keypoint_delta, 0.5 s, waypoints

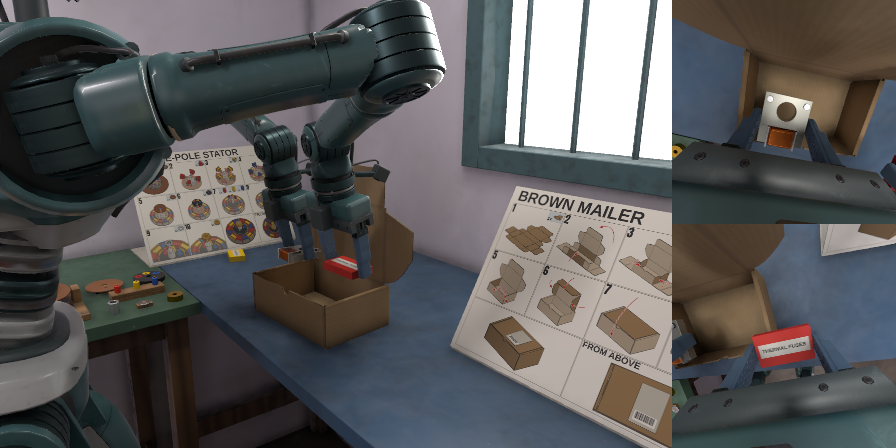R 13 292 866, 14 98 13, 63 1 -77, 73. L -78 316 1031, 16 98 13, 61 1 -79, 60. Base. Camera 451, 0 25 97, 100 2 0

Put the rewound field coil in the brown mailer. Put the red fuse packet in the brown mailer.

R498500502502501498497501505 L488595504499500510502500497 B500500500
